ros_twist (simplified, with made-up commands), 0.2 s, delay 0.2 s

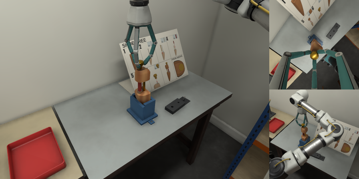R 541 -91 279, -1 -2 -100, -99 -11 1, 27, tips 0 -19 199, 18 9 199, -18 12 199. Base. Camera 112 298 577, 61 -52 -59, -65 -76 -1

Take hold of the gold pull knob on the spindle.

twist: {linear: {x: -0.002, y: -0.003, z: 0.000}, angular: {x: -0.01, y: -0.03, z: -2.00}}
gripper: {position: 0.012}
thumb: {thumb_x: 0.000, thumb_y: 0.009, thumb_z: -0.005}
index: {index_x: -0.016, index_y: -0.008, index_z: -0.006}
middle: {middle_x: 0.019, middle_y: -0.008, middle_z: -0.010}
cmd_vel: {linear: {x: 0.000, y: 0.000}, angular: {z: 0.00}}
